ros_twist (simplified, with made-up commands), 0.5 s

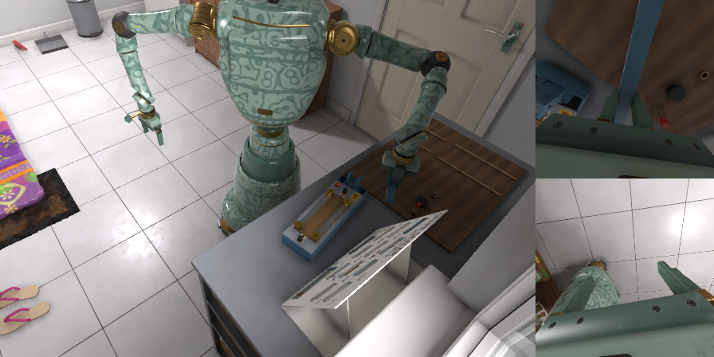R 102 -523 683, 0 0 -100, -56 -83 0, 110. L 362 486 878, 1 1 -100, 14 99 1, 24. Base. Camera 1270 191 1798, -67 -10 -73, -18 98 3

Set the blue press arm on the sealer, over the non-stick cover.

right_twist: {linear: {x: 0.000, y: 0.000, z: 0.000}, angular: {x: 0.00, y: 0.00, z: 0.00}}
right_gripper: {position: 0.110}
left_twist: {linear: {x: 0.000, y: 0.001, z: 0.000}, angular: {x: 0.00, y: 0.01, z: 0.00}}
left_gripper: {position: 0.000}
cmd_vel: {linear: {x: 0.080, y: -0.055}, angular: {z: 0.184}}
